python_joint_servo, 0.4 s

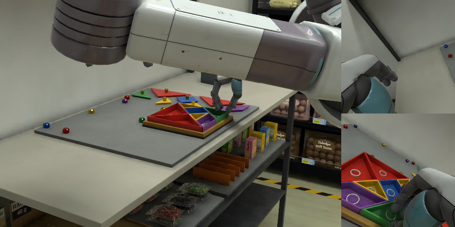R joints -26 36 60 141 49 -67 26, 355 -572 74, 14 -2 -99, 91 -39 13, 16, tips 21 39 153, 33 76 154, 9 75 154. L joints 128 27 -79 122 70 -101 91, 596 -63 326, 0 0 -100, -100 0 0, 119, tips 22 14 152, 30 -130 154, 6 -130 154. Torso joints 444. Camera 280 1070 549, 15 -94 -30, -99 -17 2
right.servo_j([-0.459, 0.633, 1.042, 2.464, 0.862, -1.171, 0.453])
right.gripper.move(0.016)
right.move_thumb(0.021, 0.039, 0.153)
right.move_index(0.033, 0.076, 0.154)
right.move_middle(0.009, 0.075, 0.154)
left.servo_j([2.232, 0.467, -1.385, 2.130, 1.218, -1.755, 1.593])
left.gripper.move(0.119)
left.move_thumb(0.022, 0.014, 0.152)
left.move_index(0.030, -0.130, 0.154)
left.move_middle(0.006, -0.130, 0.154)
torso.move(0.444)

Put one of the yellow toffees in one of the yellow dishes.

right.servo_j([-0.421, 0.743, 1.034, 2.455, 0.861, -1.227, 0.544])
right.gripper.move(0.015)
right.move_thumb(0.021, 0.041, 0.153)
left.servo_j([2.233, 0.467, -1.384, 2.131, 1.219, -1.756, 1.593])
